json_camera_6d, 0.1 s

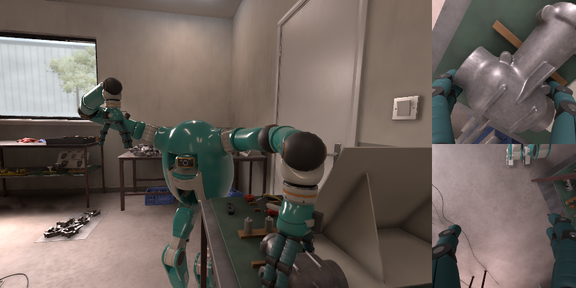R -426 -1 848, -2 99 10, 94 5 -35, 126, tips 0 -75 146, 12 74 147, -12 74 147. L 146 246 385, -4 99 10, 72 -5 70, 126, tips 0 75 144, 12 -74 146, -12 -71 146. Base. Camera 1178, 2 -99 -10
{"right": {"position": [-0.426, -0.001, 0.848], "rotation": [0.349, -0.092, 0.933, 0.937, 0.053, -0.346], "gripper": 0.126, "thumb": [0.000, -0.075, 0.146], "index": [0.012, 0.074, 0.147], "middle": [-0.012, 0.074, 0.147]}, "left": {"position": [0.146, 0.246, 0.385], "rotation": [-0.697, -0.100, 0.710, 0.716, -0.045, 0.697], "gripper": 0.126, "thumb": [0.000, 0.075, 0.144], "index": [0.012, -0.074, 0.146], "middle": [-0.012, -0.071, 0.146]}, "base": [0.000, 0.000, 0.000]}

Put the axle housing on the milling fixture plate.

{"right": {"position": [-0.426, -0.001, 0.848], "rotation": [0.349, -0.092, 0.933, 0.937, 0.053, -0.346], "gripper": 0.126, "thumb": [0.000, -0.075, 0.146], "index": [0.012, 0.074, 0.147], "middle": [-0.012, 0.074, 0.147]}, "left": {"position": [0.146, 0.247, 0.384], "rotation": [-0.697, -0.100, 0.710, 0.716, -0.040, 0.697], "gripper": 0.112, "thumb": [0.000, 0.040, 0.152], "index": [0.012, -0.044, 0.152], "middle": [-0.012, -0.044, 0.151]}, "base": [0.000, 0.000, 0.000]}
